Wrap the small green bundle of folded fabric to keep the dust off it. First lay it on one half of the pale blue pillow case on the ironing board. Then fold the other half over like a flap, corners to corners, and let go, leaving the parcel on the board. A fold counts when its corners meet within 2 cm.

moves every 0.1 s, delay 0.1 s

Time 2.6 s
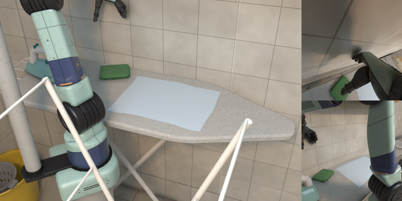C535 R445650615500600500592500539096t515488623i521606624m504606625r487607622l472604602e414588506

hold
R499502494500498500500
R497506486500494500500
R495511476500488500500
R493517469500482500500
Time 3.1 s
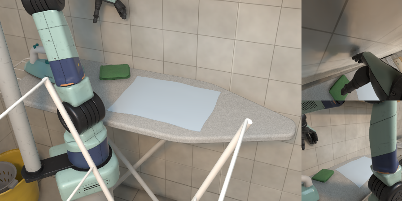C535 R445651612500600500591500542096t515488623i521606624m504606625r487607622l472604602e416588504

R494520469500478500500
R496521473500476500500
R498521480500475500500
R499521484500475500500
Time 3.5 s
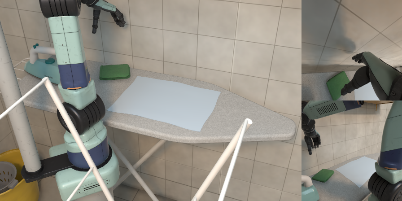C535 R443657603500600500578500563096t515488623i521606624m504606625r487607622l472604602e431585491

R500521488500475500500
R501520489500476500500e530504481
R502520490500476500500
R501520489500476500500
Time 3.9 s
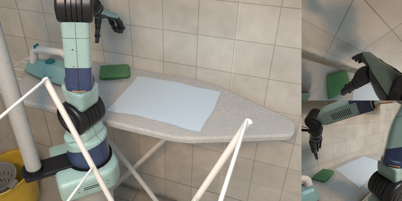C535 R444664598500600500557500582096t515488623i521606624m504606625r487607622l472604602e442586483

R501520489500475500500
R501520489500475501500
R502522490500475501500e532509490
R502525491500476500500e535510494
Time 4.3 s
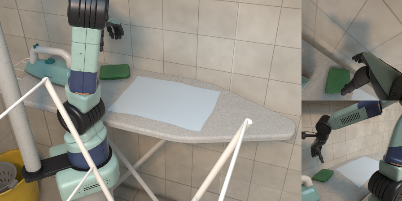C535 R444671595500600500531500595096t515488623i521606624m504606625r487607622l472604602e451588478

R502531492500476500500
R503536493500476500500
R503538495500479500500
R503534497500482500500
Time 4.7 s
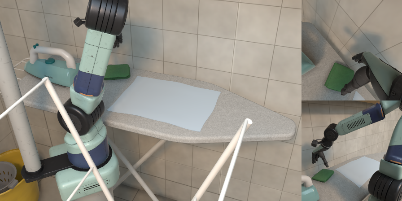C535 R445681592500600500504500600096t515488623i521606624m504606625r487607622l472604602e463591478

R502525499500488500500
R501514499
hold
hold
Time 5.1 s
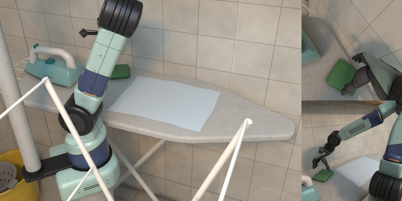C535 R445689592500600500490500600096t515488623i521606624m504606625r487607622l472604602e471594481

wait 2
Rt500499500i500502499
Rt500492497i500509496m500505498r500502499
Rt499485492i500515491m500514492r500509495l499505497
Rt500481487i500521485m500516489r500515490l499511492
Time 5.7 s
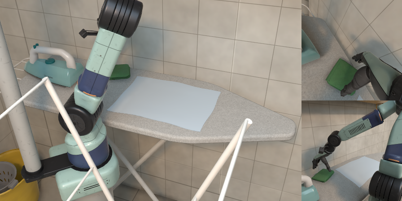C535 R445689592500600500490500600096t515483621i521610623m504610624r487608621l472605602e471594481

Rt501484487i500515488m500514489r500517488l498517485
Rt501491491i500510491m500509492r500511492l499513488
Rt499496496m500507494r500508494
Rr500505495l499504495
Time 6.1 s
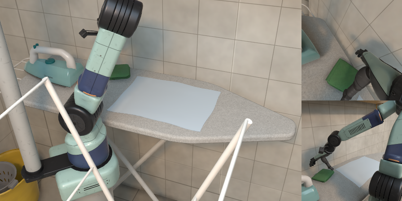C535 R445689592500600500490500600096t516464607i521629608m504627611r487626609l470622588e471594481

Rt500501500i500499501m500501500r500501499l500501499
R501509500t501508507i500488510m500488510r500488509l502495505
R501522498t501512509i500488510r500488510
R501533498t500510508i500494505m500494504r500495504l501496504
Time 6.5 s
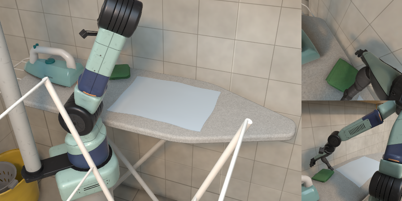C535 R446690592500600500490500600096t515469611i521623613m504623615r487622612l471620589e471594482

R500536498i500498501m500499500r500497502l501495505
R500528499t500501500i500495502m500498501
R500516499t500495496i500497502m500497502l500497503
Rt500499500
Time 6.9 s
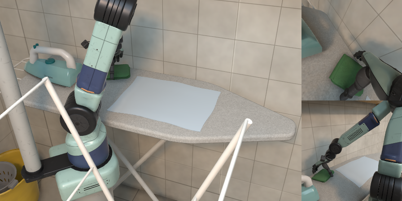C535 R446701591500600500490500600096t515476616i521616618m504618618r487617615l472614595e468592488

Rt500504503m501500500
Rt500512505i500495502m500498500
Rt500500499i500499500m500500501
Rt500504502i500494504m500493505r500493505l500493505
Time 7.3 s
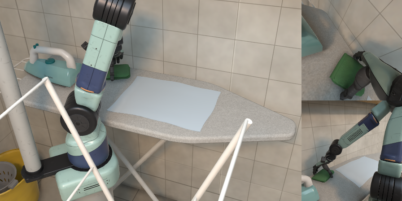C535 R446702591500600500490500600096t515481619i521613619m504616619r487617615l472614595e467592489

Rt500507505i500491506m500489507r500488506l500489508
Ri500489506m500487505r500487505l500490507
Rt500506503i500487503m500488502r500488502l501490506
Rt500513502i500501499m500488500r500487500l501492504
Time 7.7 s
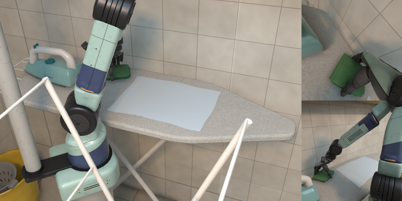C535 R446702591500600500490500600096t515486622i521606624m504604625r487604621l472603603e467592489

Rt500506502i500501500m500501500r500498500l500498501
Rt499511503i500500501m500502500
Rt498513503i500494502m500500501
Rt499511503m500497501r501497501
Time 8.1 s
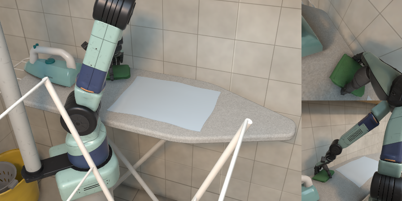C535 R446702591500600500490500600096t516489623i521605624m504603625r487601621l472599605e467592489

Rt499512503i500492502m500494500l500498501
Rm500494500
R500501500i500495502
Rr500498500
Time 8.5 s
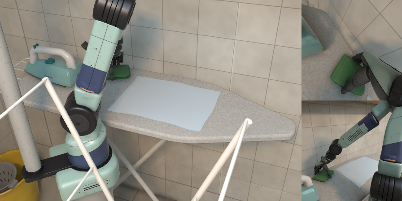C535 R446702591500600499491501600096t515491624i521602625m504600626r488600622l472597606e467592489

hold
hold
R502495499i499495501r500498500
R505486496e512506482
R511477491501503500500i500495501m500496500r500497500l500499500
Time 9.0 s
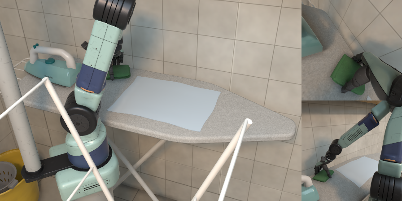C535 R446701591500600499490501600092t515493625i521601626m504599626r488599622l472597606e467592489

R518473486501508500500
R523476481500514500500
R526483479500519500500t500509502r500497501
R526491478500522500500
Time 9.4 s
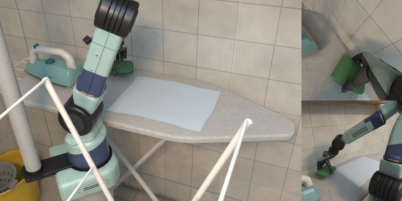C535 R451694587500600500498500600090t515494625i521599626m504598626r488598622l472596606e468593478

R527496478500524500500m500496500l500500501
R527499477499524500500i500496501r500498500
R528500477499525500500e470496486
R527500477500524500500
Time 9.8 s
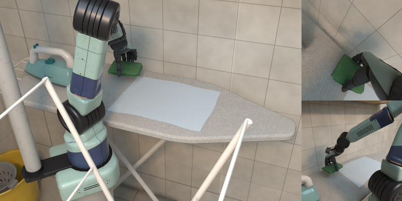C535 R460691580500600500524500597088t515495625i521599626m504597626r487597622l472596606e456591470

R528500478500524500500r500498500
R528500478500524500500
R528500478500525500500r500497500
R527500477500525500500t499506501
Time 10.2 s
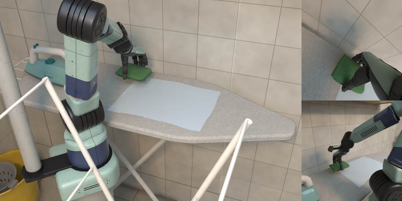C535 R469691573500600500550500587087t515496625i521598626m504597626r487596622l472596607e448590466

R527499478500524500500e486499496
R528499477499524500500r500497500e489499498
R528500478499524500500t500507501l500499500e490499501
R528500478499524499500m501497500
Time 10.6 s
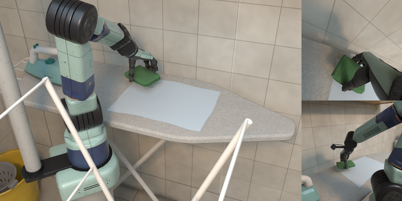C535 R478691565499600501572500569086t515496625i521598626m504596626r487595622l472596607e443590464

R527500478500524499500r500497500
R527499477500524499500i499497500
R528499477500525500500m500497500r500496501
R528499478500525500500t499507501l500500501
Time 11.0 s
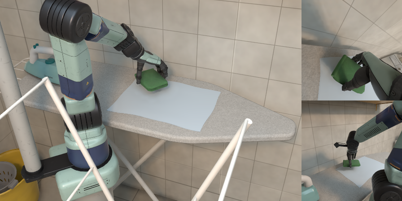C535 R488691558500600500588500547084t515497625i521597626m505596626r487595622l472595607e439589465

R528500478499525500500i500498500m500497500
R527500478499524500500r501498500
R527500477499524500500m500496500
R528499478500524500500l500499500
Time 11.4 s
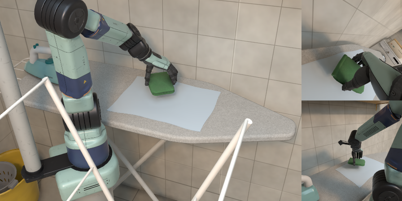C535 R497691551500600500598500520083t515498625i520596626m504595626r487594622l472595607e435588470

R528500477500524499500
R528500478500524499500
R528500477500524500500
R527500478500524500500r500497500
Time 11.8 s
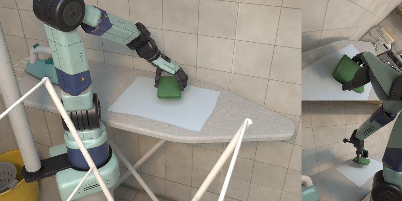C535 R507691544500600500600500493083t515498626i520596626m504595626r488594622l472594607e433586477

R528500477500525500500
R529508476499520500500t499507500
R531520475
R527528478i501498500e501503553
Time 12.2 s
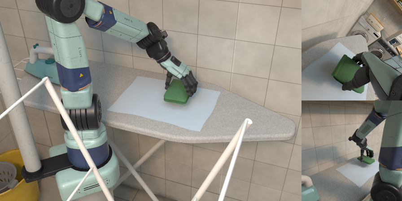C535 R516691536500600501594500466082t515498625i520596626m504595626r487594622l472594607e432585488

R518529485t499508500i501497500m500495500l501499501
R508521493t499508501r500497500
R502511498500500499500t500509501i500497500m500495500l500498501
Ri500497500m500495500l500498501
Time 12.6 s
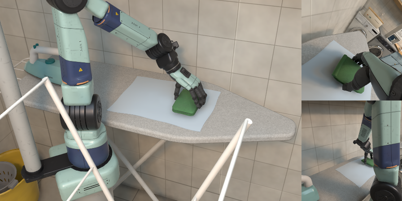C535 R523700531499600500593501462081t515499625i521595626m504594625r487594622l472593608e432586504

R500501500r500497500
hold
Rt500510500
Rt500507500m500497500
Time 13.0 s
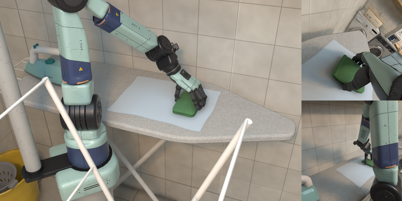C535 R523701531500600500592500462080t515499625i521594625m504593625r487593622l472591608e432587506

Rt500501500i500499500m500499500r500499500
R500501500t500498500i500501500m500501500r500502500l500501500
Rt500496501i500504500m500504500r500504500l500503499
Rt500495500i500506500m500507500r500507500l500506497
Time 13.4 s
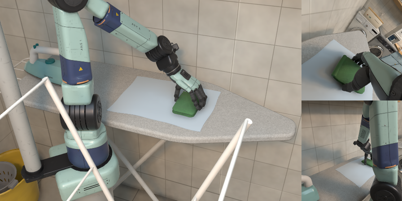C535 R523701531500600500592500462083t515497624i521595625m504594625r487594622l472591608e432587506

Rt500486495i500517495m500518496r500519496l500517491
R500498500t500483492m500516496
R500489500t500489495
R500479500t500497499
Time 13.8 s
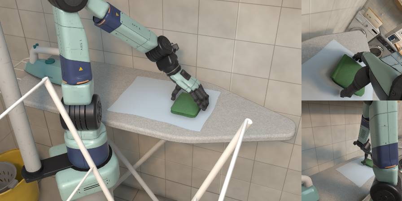C535 R523701531500600500592500462096t515481619i521611621m504612622r487612618l472607600e432587506

R500469500t501501500l499503498
R500467500t500501500
R500476501
R500488500
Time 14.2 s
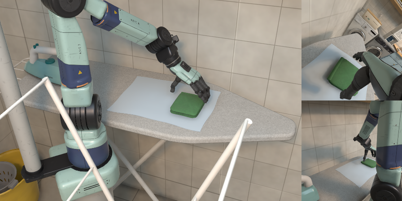C535 R523692531500600500592500462096t516481619i521613621m504613622r487613618l472611598e432585495

hold
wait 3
Rt500501501i499499501m500491501r500498501
Rt500503502i497497502m500464497r500479502l501490506
Rt500506504i495494503m501443477r501441488l504459508
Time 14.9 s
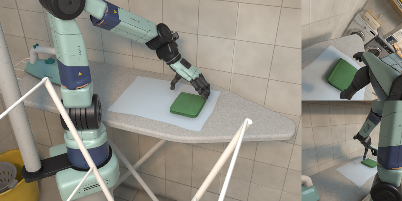C535 R523690531500600500592500462096t515481619i521613621m504611622r487613618l471611598e432585492

Rt500507503i495494502m502446458r502433457l507434486
Rt500504502m501471464r502458450l505445459
Rm501492480r502487468l504474457
Rm501498490r501499491l501496479
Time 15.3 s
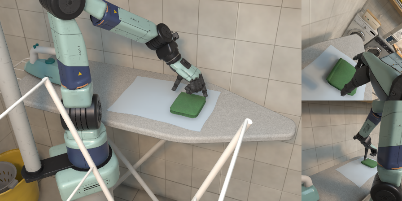C535 R523690531500600500592500462074t515487623i515606623m505546584r489541580l478543584e432585492

Rr500500498
Rr500500498l501500498
Rr500500498
R498499501500502500500t500509501i500489502r500500496l500501497
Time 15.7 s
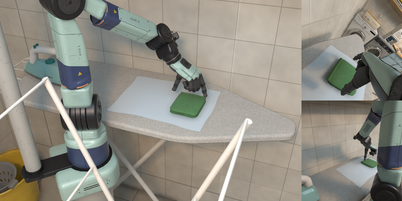C535 R523690531500600500592500462073t515488623i515606623m506544574r490540569l479538562e432585492

R493499503500506500500t500512501r500500497
R486499506500511500500t500507501i500491501l500500499
R480499509500516500500t500503500i500498500
R475499511500520500500t500505501i500494501m500500499l500500499
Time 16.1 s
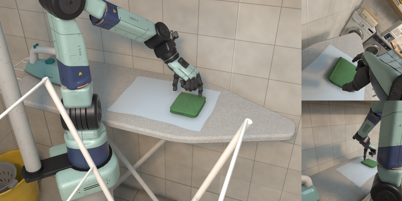C535 R521690532500600500589500455057t515498624i515594625m506544574r490540566l479539560e432585492

R472498511500523500500t500502500i500499500m500499500l500500499
R471498512500523500500t500503500i500497500
R471498512500524501500t500499500i500502500l500500501
R471499512500524501500t500499500i500502500
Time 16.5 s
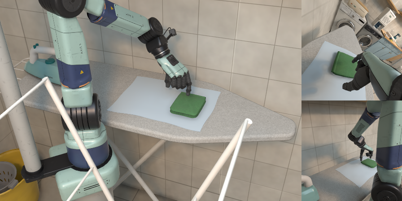C535 R512689535501600500575500434051t515501625i515591626m506543574r490540566l479539559e431585494

R471499512499524501500m500501500
R471499512500524501500
R471498512500524501500
R471498512500524501500
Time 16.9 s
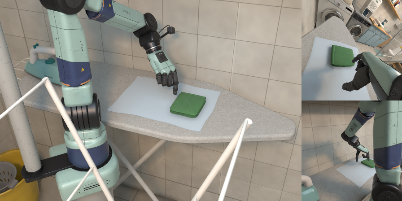C535 R502689539500600500554500416054t515500625i515594626m506544574r490540566l478539560e430586500

R471498512500523500500e493503520
R471499512500523500500e493503520
R472498512500524500500e493503518
R472498512500524501500
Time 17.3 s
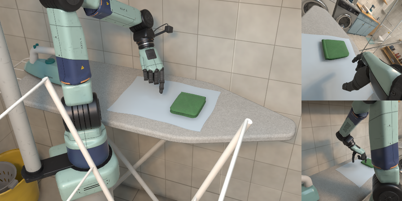C535 R492688543501600500530500405054t515500625i515594626m506544574r490540566l478539560e428587506

R472498512500524501500
R471498512500523501500
R471499512500523501500
R471499512500524501500
